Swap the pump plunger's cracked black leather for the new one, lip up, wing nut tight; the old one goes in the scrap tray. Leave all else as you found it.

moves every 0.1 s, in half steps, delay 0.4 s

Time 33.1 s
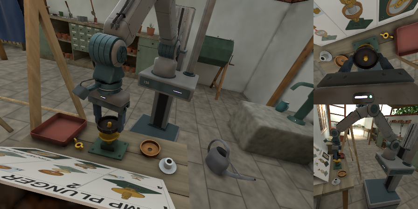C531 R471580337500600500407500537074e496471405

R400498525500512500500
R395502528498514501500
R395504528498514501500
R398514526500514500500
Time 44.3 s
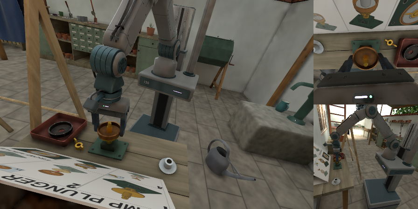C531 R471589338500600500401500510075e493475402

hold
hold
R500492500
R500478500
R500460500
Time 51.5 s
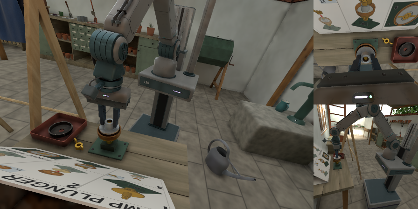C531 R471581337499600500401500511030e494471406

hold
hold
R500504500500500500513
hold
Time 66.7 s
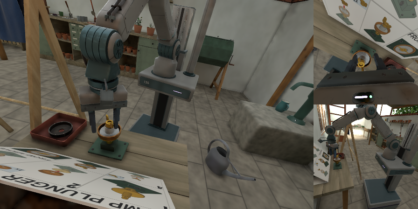C531 R469578329500600501411500454050e489477403

R476500536498480501500
R483498539500480500500
R502500536500480500500
R519500531501480502500
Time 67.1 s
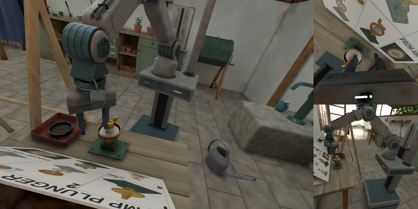C531 R462578328500600500419500441050e484479403

R533500523501478502500
R540500514502478499500
R545500499502480499500
R548500485500480500500
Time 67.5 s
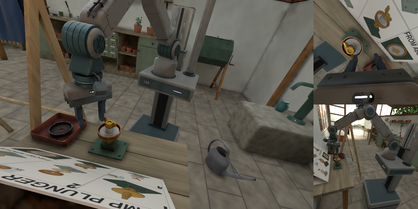C531 R459578335500600499429500430050e481475408

R543500478500482500500
R532500478499486498500
R510504494499492498500
R492510512499498498496
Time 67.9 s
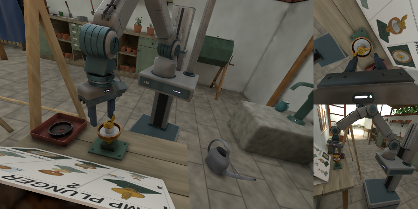C531 R466578338500600500441500420050e484472410

R488512518500500500500
R493512514
R499508507
hold
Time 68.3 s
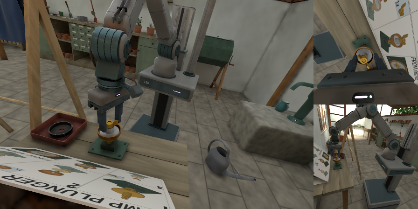C531 R473579335500600500450500414050e485473408

hold
R500500500500500500460
R500500500500500500460
R500500500500500500466
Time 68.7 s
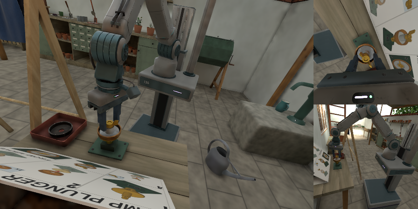C531 R471581338500600500450500413046e484472409

hold
hold
hold
R500500500500530500500
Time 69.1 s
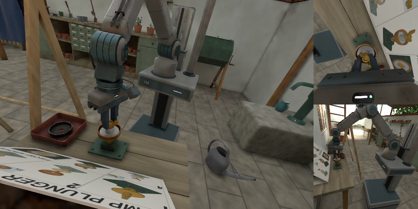C531 R471581338500600500450500413023e484472409

R500500500500562500500
R500500500500582500500
R498500501499590498500
R498500501501592497500
R498500501502594499500
R498500501502594499500
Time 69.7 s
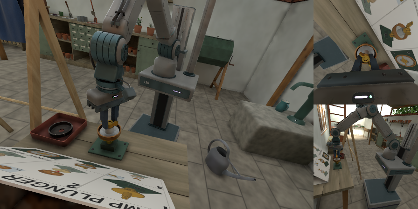C531 R471581337500600500432500427023e486472408

R500500500502594499500
R500500500502594499500
R500500500500592500500
R500500500500570500500
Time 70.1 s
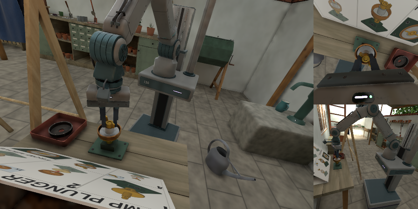C531 R471581337500600500401500486023e492471406

R500500500499546498500
R500500500499526498500
hold
hold
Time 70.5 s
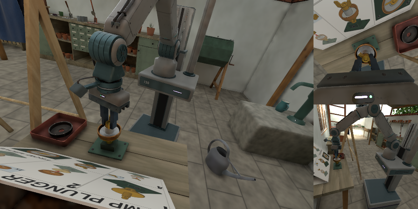C531 R471581337500600500414500552023e498472404

R500500500499506498527
hold
hold
hold
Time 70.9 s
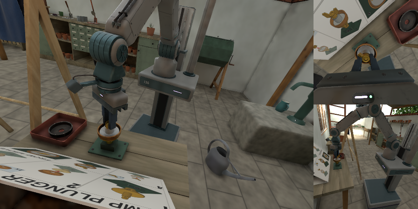C531 R471581337499600500426499567023e500472403

R498498501
R498486501
R500468500
R501446502500498500500
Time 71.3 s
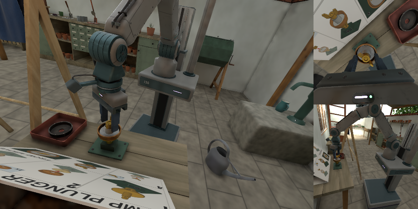C531 R471581337500600500427500569050e500472403

R502430506500492500513
R507426517500482500500
R511430528501470502514
R514438533501464502500
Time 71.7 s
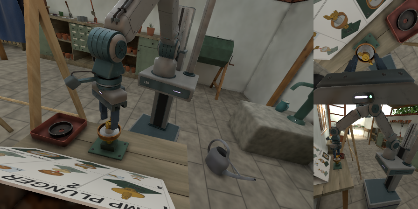C531 R471578337500600500428500569050e500470404

R514448533500464500504
R511462526500472500500
R507476517500482500500
R503488507502492499500
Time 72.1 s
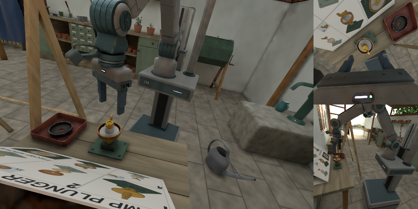C531 R472563341500600500419500559076e502462412

hold
hold
R500502500500500500500
hold
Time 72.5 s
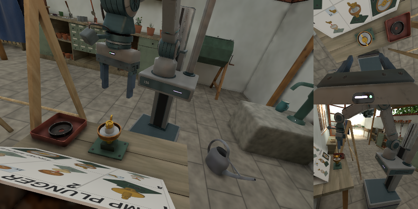C531 R474554346500600499409500541080e503456420

hold
hold
hold
hold
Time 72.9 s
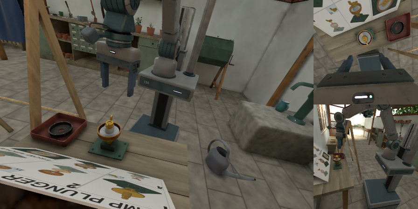C531 R474554347500600500408500540080e503456420

hold
hold
hold
hold
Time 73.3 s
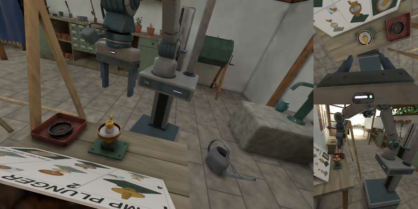C531 R474554347500600500408500540080e503456420

hold
hold
hold
hold
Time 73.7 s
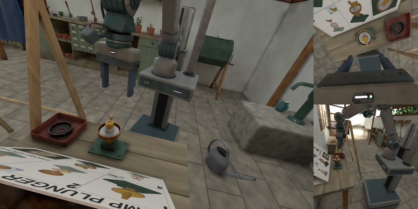C531 R474554347500600500408500540080e503456420

done
